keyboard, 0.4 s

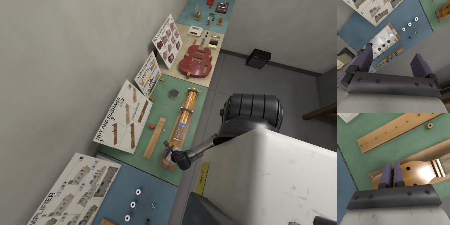R -11 815 93, -50 79 36, 59 0 81, 8. L -261 355 -362, -18 95 25, 93 8 36, 94. Base. Head -69 66. Camera 890, 0 91 41, 100 0 0

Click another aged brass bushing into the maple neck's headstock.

R> r1 x8
